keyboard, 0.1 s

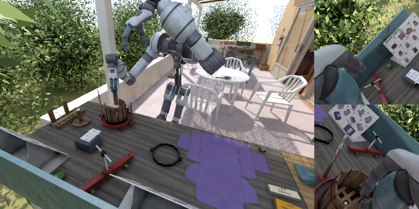R -316 471 1049, 1 100 -9, 14 -9 -99, 3, tips 22 47 153, 29 70 154, 6 69 154. L -110 109 804, 0 100 0, 67 0 75, 119, tips 21 14 152, 30 -130 154, 6 -130 154. Base. Camera 743, 2 49 87, 100 -4 0

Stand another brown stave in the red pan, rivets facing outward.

R> f10 x3
